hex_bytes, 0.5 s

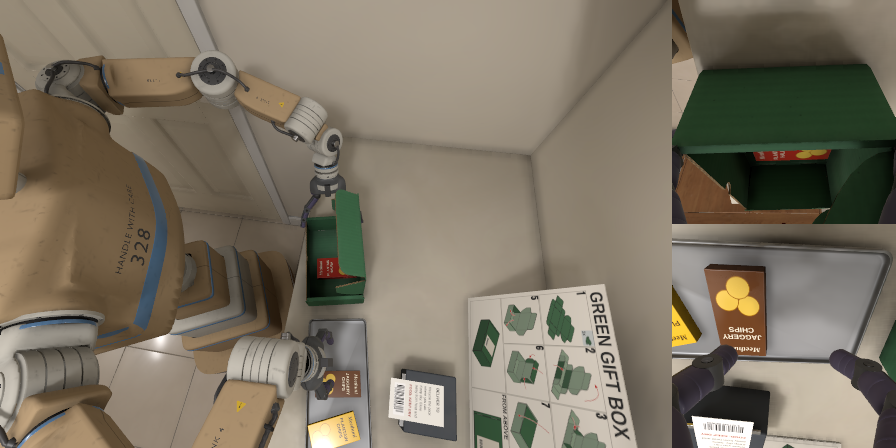R -43 730 -3, 25 97 1, -1 -1 100, 68, tips 0 -43 146, 0 42 147. L -45 765 351, 3 86 -50, 100 0 5, 126, tips 0 82 142, 0 -77 144. Base. Camera 1670, -4 91 41, 100 4 0

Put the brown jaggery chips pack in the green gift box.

7C661697E8068E681374480080080080080080080D80280480B80A8170008007D480580083480D800800800
